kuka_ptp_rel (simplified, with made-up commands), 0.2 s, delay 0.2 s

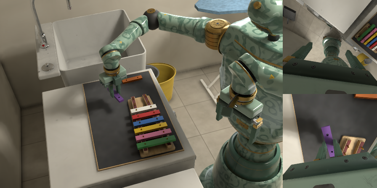R joints 91 76 -87 96 -124 102 81, 459 -468 84, 1 0 -100, -100 6 -1, 22. L joints 138 34 -100 105 163 -116 108, 415 133 328, 0 0 -100, 0 -100 0, 110. Torso joints 299. Base. Camera 996 492 1056, -43 -61 -67, -78 62 -6

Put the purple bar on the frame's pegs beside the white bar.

R: PTP_REL {A1 0.12, A2 1.36, A3 -0.11, A4 5.90, A5 -0.34, A6 -0.03, A7 -9.09}
R: GRIP(0.2)
L: PTP_REL {A1 0.04, A2 0.03, A3 0.01, A4 0.06, A5 0.01, A6 0.01, A7 0.03}
